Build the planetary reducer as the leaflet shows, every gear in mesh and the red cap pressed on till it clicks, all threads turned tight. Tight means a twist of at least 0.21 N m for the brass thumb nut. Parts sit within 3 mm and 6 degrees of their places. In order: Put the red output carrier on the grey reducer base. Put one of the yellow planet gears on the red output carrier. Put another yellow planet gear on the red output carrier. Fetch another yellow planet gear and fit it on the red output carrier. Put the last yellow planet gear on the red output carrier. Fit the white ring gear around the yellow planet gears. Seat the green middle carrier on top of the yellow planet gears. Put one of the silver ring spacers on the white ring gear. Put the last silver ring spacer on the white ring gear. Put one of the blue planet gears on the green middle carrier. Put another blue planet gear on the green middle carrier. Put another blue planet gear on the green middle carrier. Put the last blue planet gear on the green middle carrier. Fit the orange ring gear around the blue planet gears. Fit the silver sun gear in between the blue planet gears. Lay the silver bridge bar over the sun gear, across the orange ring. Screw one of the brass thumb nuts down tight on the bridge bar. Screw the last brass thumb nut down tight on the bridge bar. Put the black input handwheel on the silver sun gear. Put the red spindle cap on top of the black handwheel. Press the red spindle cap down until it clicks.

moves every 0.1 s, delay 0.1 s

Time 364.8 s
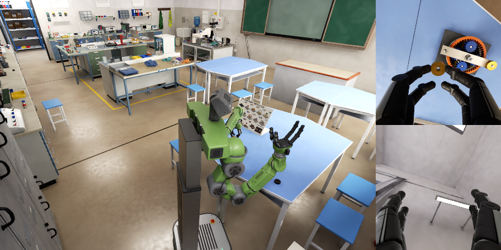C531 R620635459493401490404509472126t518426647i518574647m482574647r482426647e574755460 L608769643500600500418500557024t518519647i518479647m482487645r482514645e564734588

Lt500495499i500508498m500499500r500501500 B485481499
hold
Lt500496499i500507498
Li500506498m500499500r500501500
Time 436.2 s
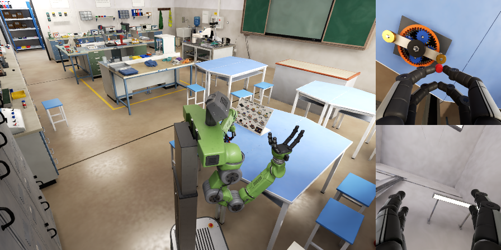C531 R616635451493401490404509472126t518426647i518574647m482574647r482426647e569755450 L593771638502600499589498455011t518514646i518487645m482493643r482506643e553731576

L482519527501494500500
L490518514501496500500
L496511504
hold
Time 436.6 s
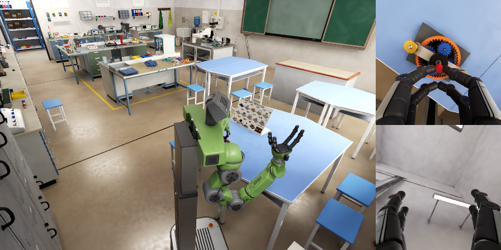C531 R616635451493401490404509472126t518426647i518574647m482574647r482426647e569755450 L585778650501600499593499464011t518514646i518487645m482493643r482506643e552735583

hold
hold
hold
hold
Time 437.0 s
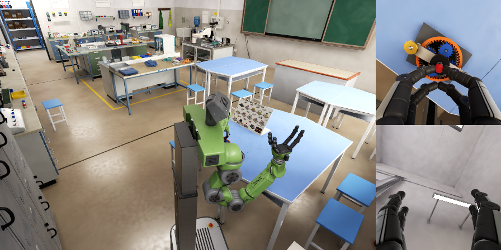C531 R616635451493401490404509472126t518426647i518574647m482574647r482426647e569755450 L585779650501600500593499465011t518514646i518487645m482493643r482506643e552735583

hold
hold
L499499498
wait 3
L500499499
L501500498
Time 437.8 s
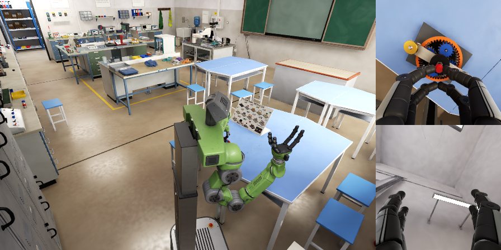C531 R616635451493401490404509472126t518426647i518574647m482574647r482426647e569755450 L585779650501600500593499465011t518514646i518487645m482493643r482506643e552736583

L501502498
L500505498
L499506499
L499506499
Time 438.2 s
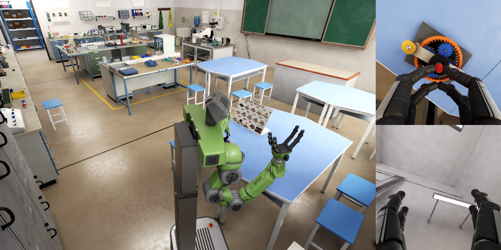C531 R616635451493401490404509472126t518426647i518574647m482574647r482426647e569755450 L585781650501600500594499465011t518514646i518487645m482493643r482506643e552736582

L499503499
hold
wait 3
Lt500496498i500505498m500502499r500498499
Lt500501500i500501500m500501500r500499500
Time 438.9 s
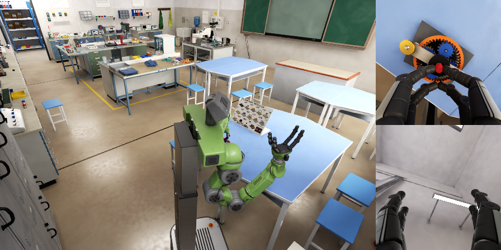C531 R616635451493401490404509472126t518426647i518574647m482574647r482426647e569755450 L585782650501600500593499465011t518514646i518487645m482493643r482506643e552737582

Li500499500m500499500r500501500
Lt500501500i500498500m500498500r500502500
Lt500502500i500498500m500498500r500503500
Lt500503500i500497500m500497500r500503500
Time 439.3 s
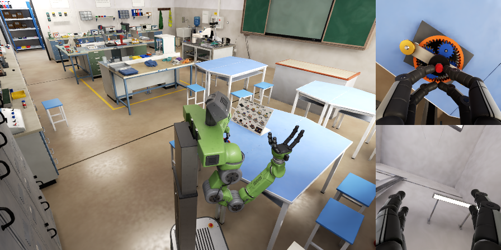C531 R616635451493401490404509472126t518426647i518574647m482574647r482426647e569755450 L585782650501600500593499465015t518516646i518486646m482491644r482507643e552737582

Lt500503500m500495501r500505501
Li500497501m500493502r500509502
Li500497500m500493502r500509502
Lt500501501i500497501m500494502r500507502
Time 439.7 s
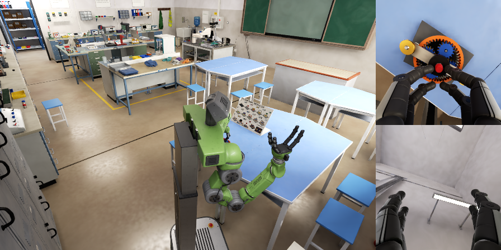C531 R616635451493401490404509472126t518426647i518574647m482574647r482426647e569755450 L585782650501600500593499465021t518519646i518483646m482487644r482512644e552737582

L500497499m500496501r500505501
L500492499m500497501r500503501
L499488499
L499488499500500501500
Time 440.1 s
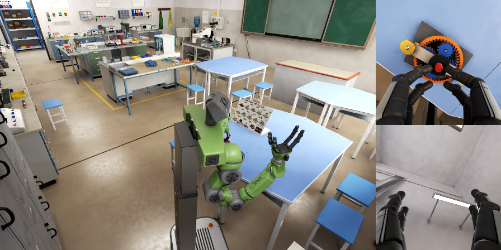C531 R616635451493401490404509472126t518426647i518574647m482574647r482426647e569755450 L585781650501600500594499465024t518520647i518480647m482481646r482519646e552737582

L500491498
L500495499
hold
hold
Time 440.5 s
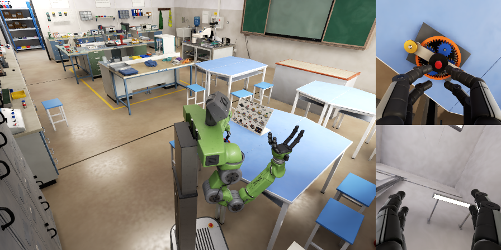C531 R616635451493401490404509472126t518426647i518574647m482574647r482426647e569755450 L585778650500600500593500465025t518520647i518480647m482480647r482520646e552734583

hold
Lt500494500i500505500m500505500r500495500
hold
Lt500494500i500505500m500505500
Lt500494500i500505500m500505500r500495500
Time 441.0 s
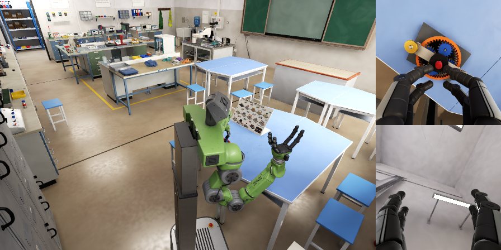C531 R616635451493401490404509472126t518426647i518574647m482574647r482426647e569755450 L585778650500600500594500465017t518516647i518483647m482483647r482517647e552734583

Lt500494500i500505500m500505500r500495500
Lt500494500i500505500m500505500r500495500
Lt500494500i500505500m500505500r500495500
Lt500495500i500505500m500505500r500495500
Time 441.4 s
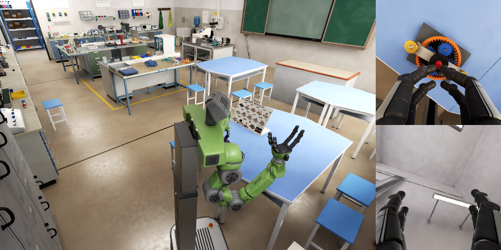C531 R616635451493401490404509472126t518426647i518574647m482574647r482426647e569755450 L585778650500600500594500465004t518509647i518489647m482488647r482512647e552734583

L499500499i500506500m500505500r500495500
L499503499m500505500r500495500
L499505499t500491496i500512494m500511495r500489495
L500504499t500496498i500506497m500505498r500496498
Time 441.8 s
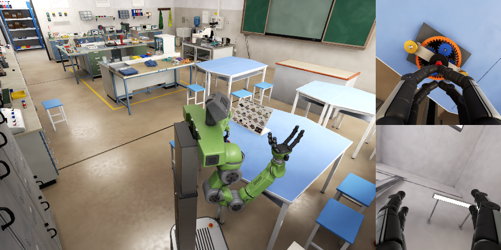C531 R616635451493401490404509472126t518426647i518574647m482574647r482426647e569755450 L585778650500600500594500465000t518506648i518492648m482493647r482507647e552735583

L500504499t500491496i500510495m500509496r500491496
L499505499
L499506499
L499507499r500492496
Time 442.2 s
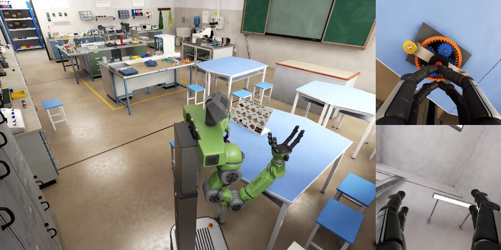C531 R616635450493401490404509472126t518426647i518574647m482574647r482426647e569754450 L585779650500600500594500465000t518505647i518492647m482494647r482506647e552736583

L499508499
L499509499
L499510499
hold
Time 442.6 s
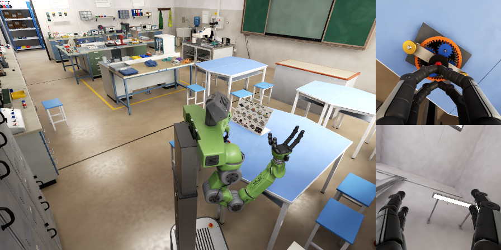C531 R616635450493401490404509472126t518426647i518574647m482574647r482426647e569755450 L585779650501600501594500465000t518504647i518492647m482494647r482506646e552736582

hold
L499505499
L499501499
L499497499
L499493499
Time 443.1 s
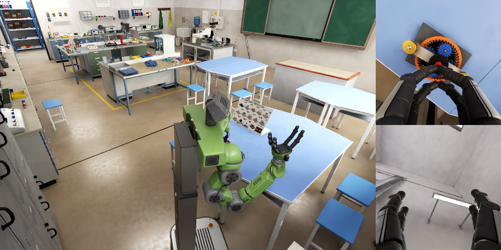C531 R616636451493401490404509472126t518426647i518574647m482574647r482426647e569755450 L585779650500600501594500465000t518504647i518491647m482494647r482506646e552736582

L499493499
Lt500494497i500512495m500509496r500491496
Lt500493497i500513495m500510495r500490496
Lt500492496i500514494m500512494r500489495
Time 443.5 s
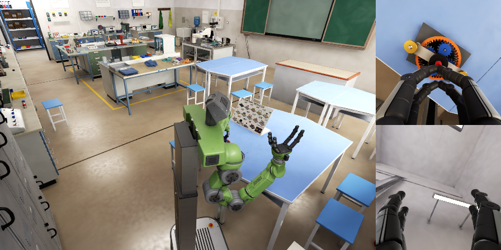C531 R616635451493401490404509472126t518426647i518574647m482574647r482426647e569755450 L585778650500600500594500465000t518504647i518492647m482494647r482506646e552735583

L499499499t500491495i500515493m500513493r500488494
Li500515493r500487494
Lt500489494i500518491m500515492r500484492
hold
Lt500496496i500510494m500508495r500492495
Lt500509499i500496498m500493499r500506499
Lt500517500i500485500m500484500r500516500
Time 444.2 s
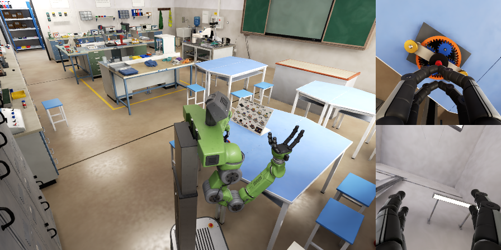C531 R616635451493401490404509472126t518426647i518574647m482574647r482426647e569755450 L585778649500600500594500465000t518505646i518493646m482494646r482506646e552734583

Lt500516501i500484501m500484501r500516501
hold
Li500495501r500505501
hold
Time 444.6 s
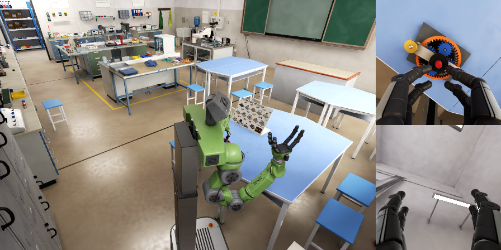C531 R616635451493401490404509472126t518426647i518574647m482574647r482426647e569755450 L585778650500600500594500465027t518522646i518479646m482479646r482521646e552734583

L499500499r500500501
L499504499t500499500i500501500m500501500r500499500
L499508499
L500509499
L500508499
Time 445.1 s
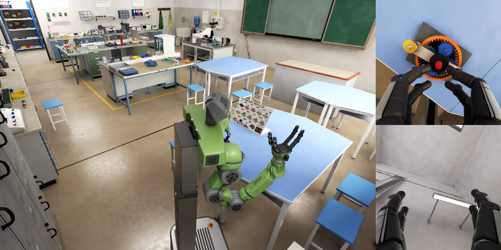C531 R616635451493401490404509472126t518426647i518574647m482574647r482426647e569755450 L585779649500600500594500465028t518522646i518478647m482478646r482522647e552736582

L500505499
L499503499
hold
hold
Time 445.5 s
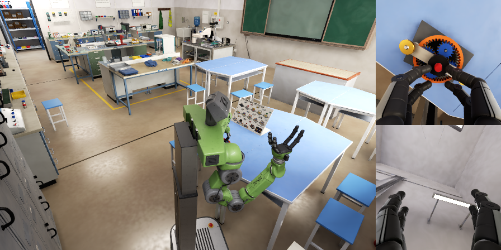C531 R616635451493401490404509472126t518426647i518574647m482574647r482426647e569755450 L585782650500600500594500465027t518521646i518478647m482479646r482522647e552737582

hold
Lt500496500i500506500m500504500r500495500
hold
Lt500495500i500506500m500504500r500495500
Lt500496500i500505500m500504500r500495500
